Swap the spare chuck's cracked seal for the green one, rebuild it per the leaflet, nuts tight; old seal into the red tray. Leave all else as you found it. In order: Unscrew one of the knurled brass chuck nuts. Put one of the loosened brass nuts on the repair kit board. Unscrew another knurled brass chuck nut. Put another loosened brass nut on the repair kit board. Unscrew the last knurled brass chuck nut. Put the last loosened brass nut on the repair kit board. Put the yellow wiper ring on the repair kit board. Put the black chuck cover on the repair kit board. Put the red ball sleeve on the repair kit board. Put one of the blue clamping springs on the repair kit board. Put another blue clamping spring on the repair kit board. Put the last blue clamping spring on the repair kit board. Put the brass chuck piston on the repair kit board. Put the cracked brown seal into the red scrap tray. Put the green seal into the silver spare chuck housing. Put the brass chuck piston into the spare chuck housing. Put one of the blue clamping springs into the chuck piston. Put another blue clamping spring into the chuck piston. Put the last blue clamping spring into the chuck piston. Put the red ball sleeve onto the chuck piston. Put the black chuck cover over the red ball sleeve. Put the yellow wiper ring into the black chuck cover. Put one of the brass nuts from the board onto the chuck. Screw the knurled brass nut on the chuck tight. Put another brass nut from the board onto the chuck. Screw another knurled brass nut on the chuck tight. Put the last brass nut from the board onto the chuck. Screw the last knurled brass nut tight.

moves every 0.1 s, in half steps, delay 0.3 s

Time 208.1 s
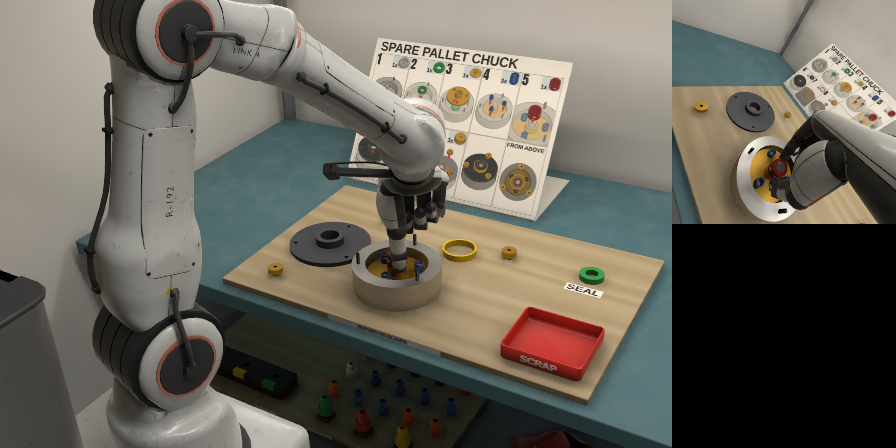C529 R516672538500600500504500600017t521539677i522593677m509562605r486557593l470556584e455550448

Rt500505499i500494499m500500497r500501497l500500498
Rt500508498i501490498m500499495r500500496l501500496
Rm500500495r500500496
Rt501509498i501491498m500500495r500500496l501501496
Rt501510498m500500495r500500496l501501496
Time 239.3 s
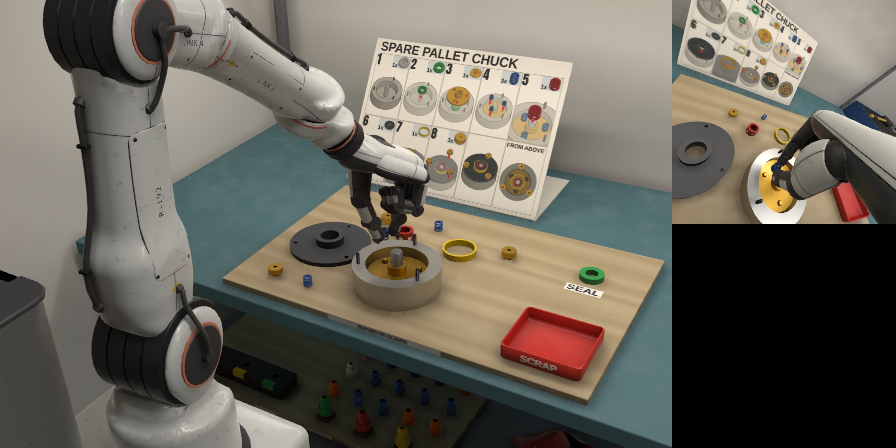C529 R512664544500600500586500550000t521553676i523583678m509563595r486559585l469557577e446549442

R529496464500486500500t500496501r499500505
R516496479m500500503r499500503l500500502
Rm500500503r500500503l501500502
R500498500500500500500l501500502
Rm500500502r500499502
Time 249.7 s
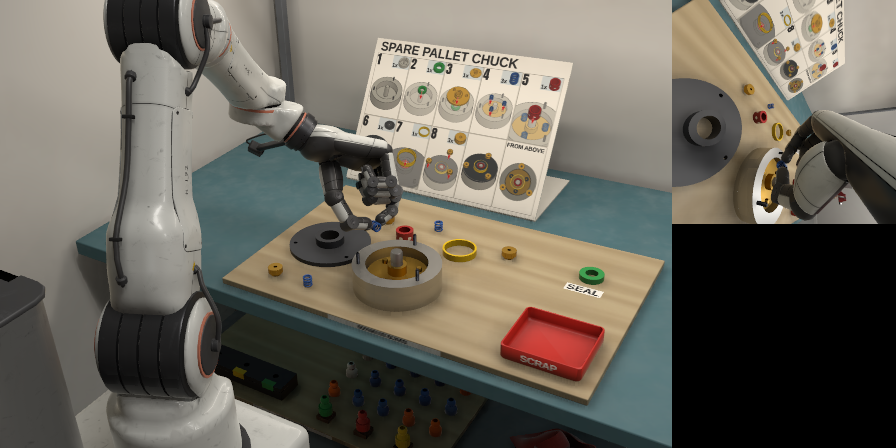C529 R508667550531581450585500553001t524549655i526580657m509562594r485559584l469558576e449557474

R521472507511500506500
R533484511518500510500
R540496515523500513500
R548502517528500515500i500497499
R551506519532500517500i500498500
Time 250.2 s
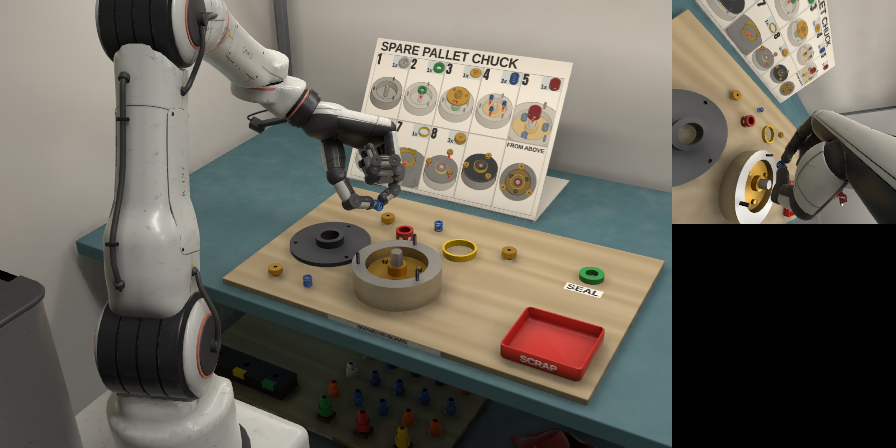C529 R510658551529584453585500553001t524549655i526580657m509562594r485559584l469558576e449555469

R551508519532500517500t500500501i500502501m500500511r500498510l501497509
R533504511521500512500i500501501r500498509l501497508
R512500502i500502501r500499507
Rt500501500i500499500
R499498497500500500500t500500501i499500500m500500499r500500499l500501499
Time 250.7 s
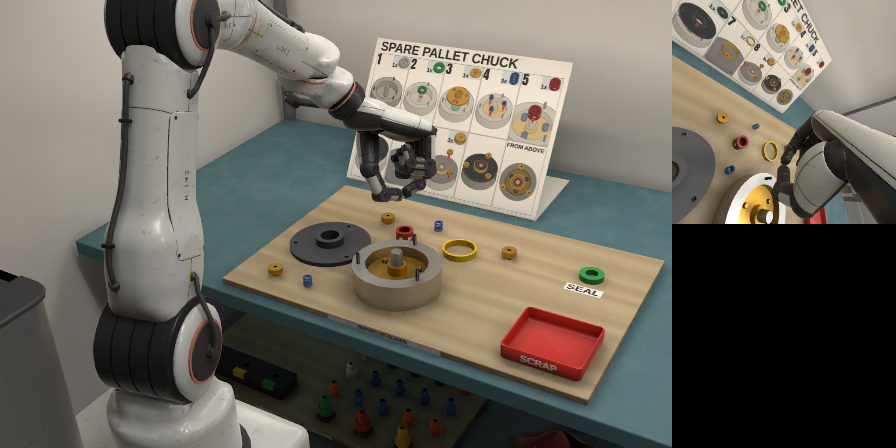C529 R522660558515595474585501553000t524553654i526577656m509562597r486558586l470557578e453554464

Rt500497503i499502502
Rt500487513i496522517
Rt500461522i494548523m499500500
Rt498447518i496558515m499500501r500500501l501500501
Rt498455508i500545501m500500502r500500502
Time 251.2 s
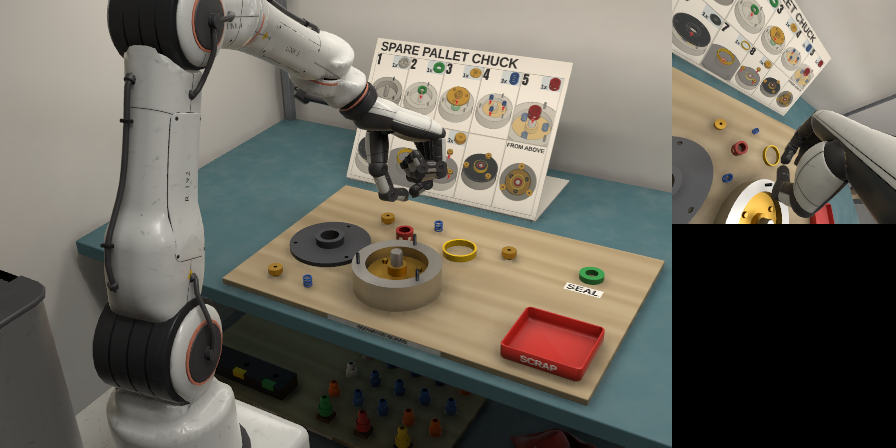C529 R523660558513596477585501553000t524552655i526579657m509562604r486557592l470556583e454554464

Rt498470499
Rt499485497i501507498l500500501
Ri500502499
Ri500501500
Rt500507501i500491502
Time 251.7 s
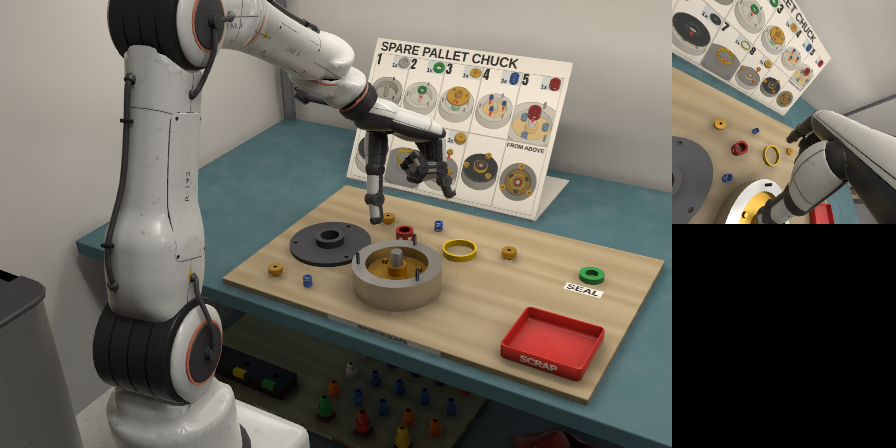C529 R523660558513596477585501553090t522492677i521646677m509562605r486557594l470556584e454554464

R498498492503494499500t500513501i500484502
R494500485504484500500t500517501i500483501
R491500475507470504500t499514500i500489500
R489500466510460508500t499513500i500489500
R490500465510462508500t500514500i500487500
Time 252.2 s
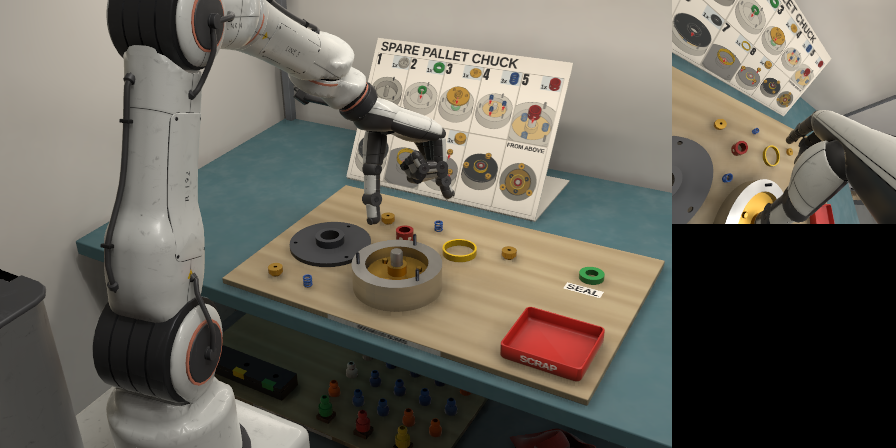C529 R523660558513597478584501554086t522492676i522638678m509562606r486557594l470556585e454553463

R493500471508468507500t500514500i500488500
R494500478505472507500t500511500i500488500
R492500477505474507500t500510500i500488500
R495500477505474507500t500509500i500488500
R496500477505476507500t500509500i500488500
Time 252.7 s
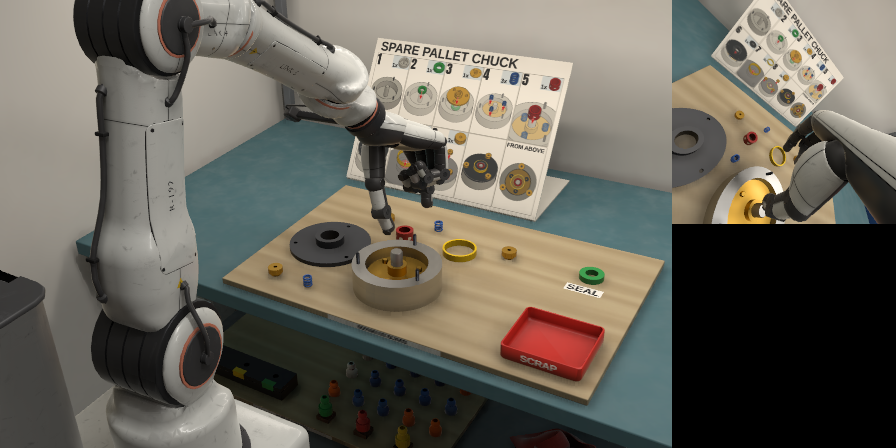C529 R521661552514598488563500577053t522515676i522617678m509562606r486557594l470556585e450550449

R497500480503478506500t500509500i500495500
R495500481502478508500t500503500i500499500
R495502481502476508500t500502500i500495499m500500499r500500499l500500499
R495502481502476508500i500497500m499500500r500500499l501500500
R494502478502472508500t500501500i500498500
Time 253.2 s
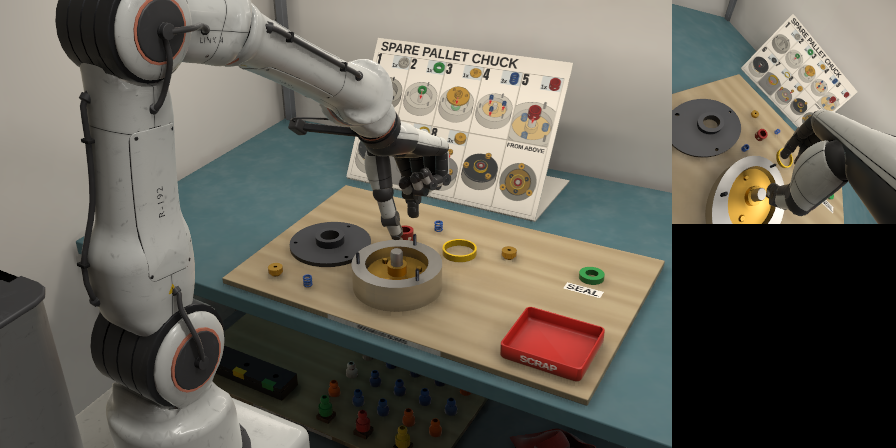C529 R519661546511599495543500590030t521530676i522600678m509562606r486557594l470556585e448549444

R493502476503470511500t500508499i500494499m500500498r500500498l501500498
R493506476503468511500t500503500i499500500m500500501r500500501l500499500
R495514477501468510500t500503500i500497500m501500500r500501500
R495530481500476509500t500498501i499503501m500500501r500500501l500500501
R495540488501484507500
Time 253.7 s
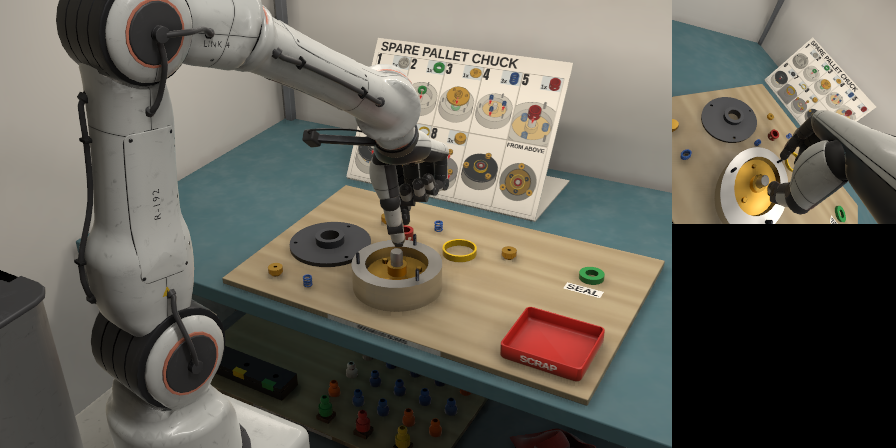C529 R517662541506600499519500598025t521533676i522597678m509562605r486557593l470556584e449549443

R497540494t500499500
R500528496
R499514497
hold
hold
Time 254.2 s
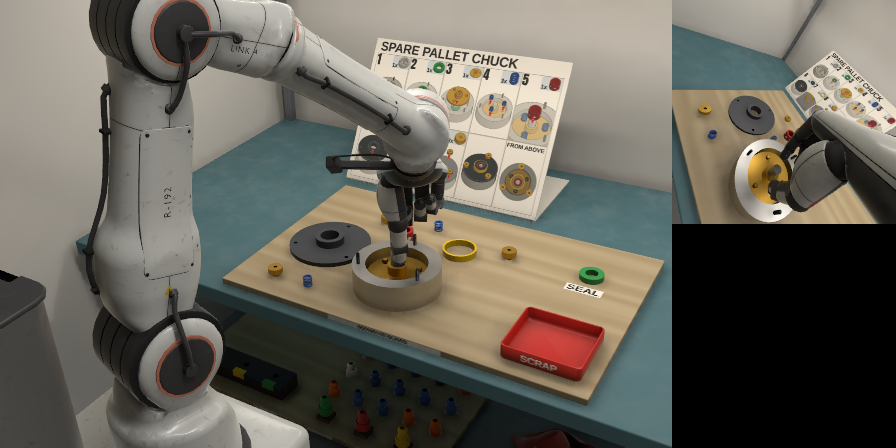C529 R516669538500600501500499600024t521535677i521598678m509562605r486557594l470555584e455550447

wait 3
R500498500
R499498502
hold
hold
R499506497
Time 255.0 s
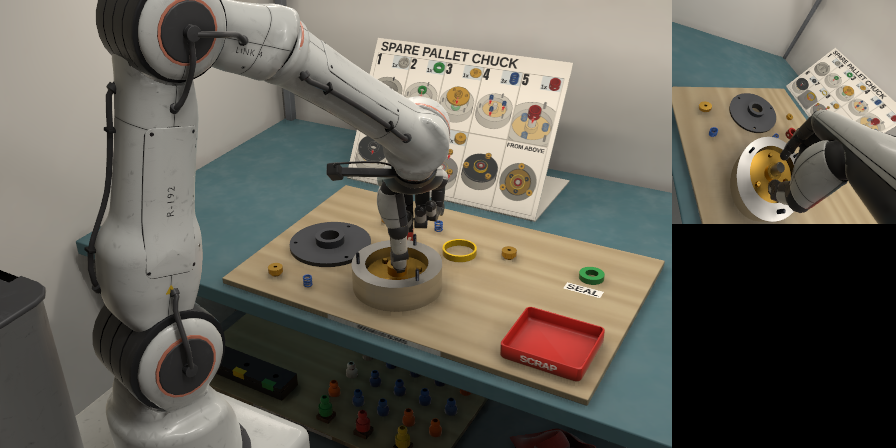C529 R516671538500600501500499600024t521535676i521598678m509562605r486557594l470555584e456550448

R499514497
R499518497
R501518498
R500514500
R498510499
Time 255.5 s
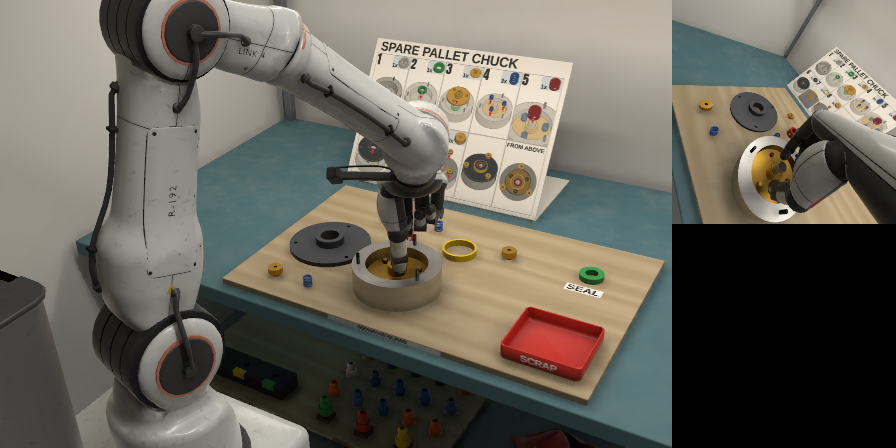C529 R516673538500600500500500600024t521535676i521598678m509562605r486557594l470555584e457551449

R498504499
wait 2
Rt500506500i500493499
Rt500511500i501488500
Rt500501500i500498500
Rt500505499i500494499m500500499r500500499l500500499
